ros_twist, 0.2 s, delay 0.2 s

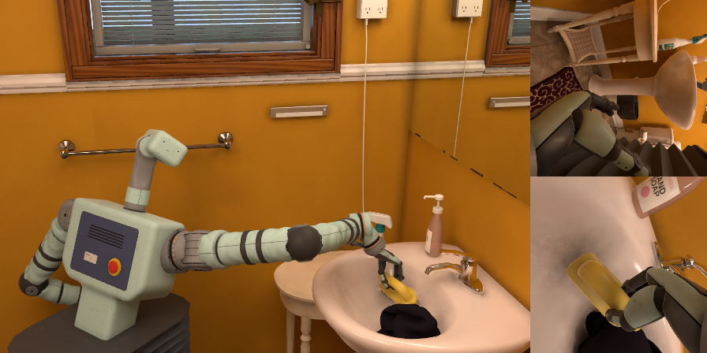R 507 -639 818, -27 -19 -94, 72 -69 -6, 2, tips 12 31 103, 17 45 104, 3 45 104. L 258 44 605, -29 -86 41, -61 50 61, 81, tips 13 10 103, 18 -89 104, 3 -90 105. Camera -946 -1186 1700, 78 53 -34, 56 -83 0

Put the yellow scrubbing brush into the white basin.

right_twist: {linear: {x: -0.009, y: 0.010, z: -0.039}, angular: {x: 0.55, y: 0.38, z: -0.08}}
right_gripper: {position: 0.000}
right_thumb: {thumb_x: 0.000, thumb_y: 0.000, thumb_z: 0.000}
right_index: {index_x: 0.000, index_y: 0.000, index_z: 0.000}
right_middle: {middle_x: 0.000, middle_y: 0.000, middle_z: 0.000}
left_twist: {linear: {x: 0.000, y: 0.000, z: 0.000}, angular: {x: 0.00, y: 0.00, z: 0.00}}
left_gripper: {position: 0.081}
left_thumb: {thumb_x: 0.000, thumb_y: 0.000, thumb_z: 0.000}
left_index: {index_x: 0.000, index_y: 0.000, index_z: 0.000}
left_middle: {middle_x: 0.000, middle_y: 0.000, middle_z: 0.000}
